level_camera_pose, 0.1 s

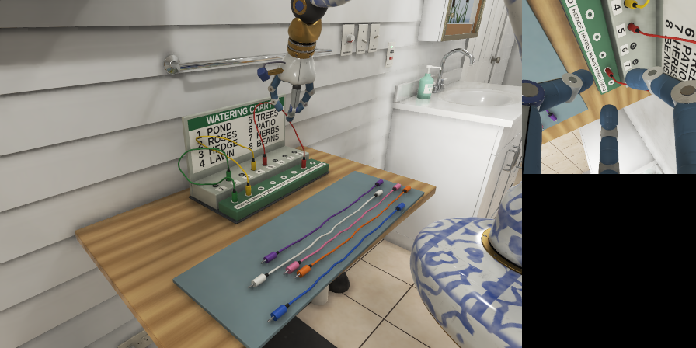R 68 196 807, -11 93 36, 1 -36 93, 36, tips 0 -25 147, 23 13 147, -22 13 147. Base. Camera 446, -1 42 91, 100 1 0
R517549452489593536501464593036t500500500i500500500m500500500 B500500500

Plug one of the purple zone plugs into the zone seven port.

R527551448495593536480463591027t500505498i492496497m508496497
